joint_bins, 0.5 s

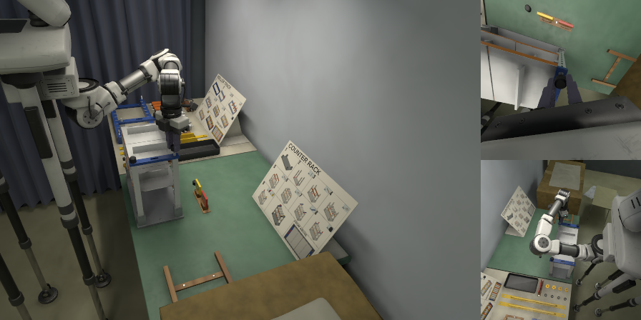R joints -23 110 72 122 63 94 -135, 506 -258 327, 0 0 -100, 51 -86 0, 21. Torso joints 676. Base. Camera 310 -1211 908, 36 76 -55, 92 -39 6

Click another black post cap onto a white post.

128 126 131 130 131 126 127 0 128 128 128 128
